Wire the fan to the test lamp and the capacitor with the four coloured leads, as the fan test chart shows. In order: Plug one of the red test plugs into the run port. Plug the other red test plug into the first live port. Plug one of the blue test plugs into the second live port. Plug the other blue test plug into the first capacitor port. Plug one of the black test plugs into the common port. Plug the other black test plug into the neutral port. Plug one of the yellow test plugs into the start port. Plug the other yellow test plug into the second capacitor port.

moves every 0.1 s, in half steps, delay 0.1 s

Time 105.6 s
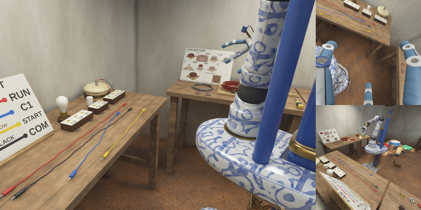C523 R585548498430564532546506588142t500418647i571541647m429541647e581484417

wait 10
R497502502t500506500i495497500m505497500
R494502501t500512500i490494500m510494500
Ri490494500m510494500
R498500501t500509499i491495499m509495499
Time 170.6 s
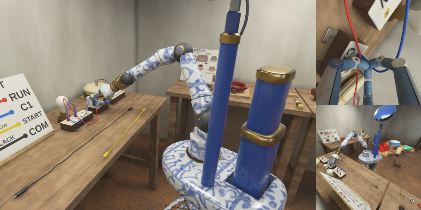C523 R412619539419557516444418511003t500491629i509503632m491504632e531545508

R503494501t500489503i509507501m491506501
R504494500t500494502i505503501m496503501
R512486497t500499500i501501500m499501500
R523478496501500497500t500502500
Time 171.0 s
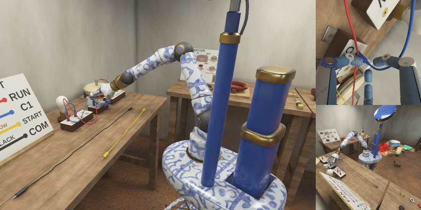C523 R412618539419557516444418511024t500479633i517510632m483510632e531544507

R529472494503496493500
R533466492508488486500
R539464495514480473500
R545462494519474461500
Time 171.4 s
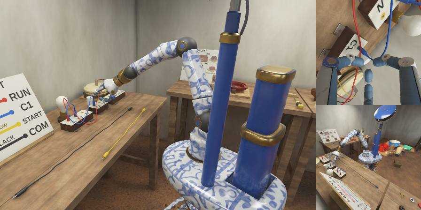C523 R419611538423562514438422504023t500481633i517510632m483510632e533537498

R548466495523472456500
R550472498523472456500
R550480498523472456500
R550486498524472455500
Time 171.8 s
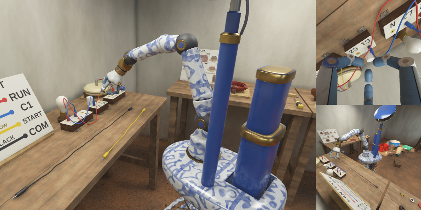C523 R430605537443581512419446477022t500481633i516510632m483510632e530532485

R547492497523472453500
R546498498522472454500
R544504499523472456500
R543510498523470456500
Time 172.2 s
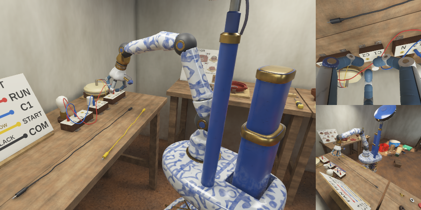C523 R441604536469593517414480453022t500481633i516510632m483510632e529532482

R539518500523470456500
R537524499523470456500
R534530498523470456500
R532536499523472456500
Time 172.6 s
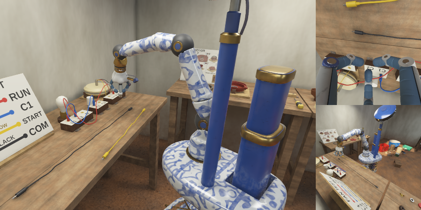C523 R451608536494595529426516434022t500481633i516510632m483510632e525533480

R526544501523472456500
R522548501523472456500
R517548501522474459500
R511546503519476465500
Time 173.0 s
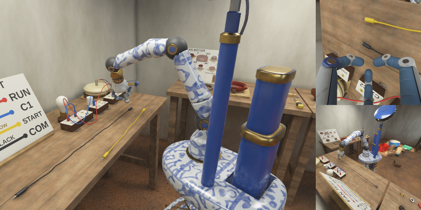C523 R457618537516587546452548426022t500481633i516510632m483510632e519535478

R508546502512484477500
R505540501506492487500
R504522502
hold
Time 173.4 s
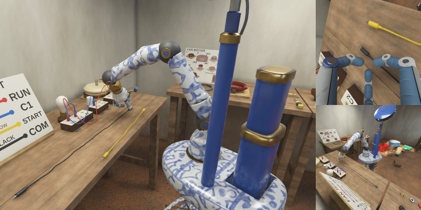C523 R459627538524580555468560427022t500481633i516510632m483510632e512539478

hold
hold
R501512513
R504526526500502500500
R507536531500504500500
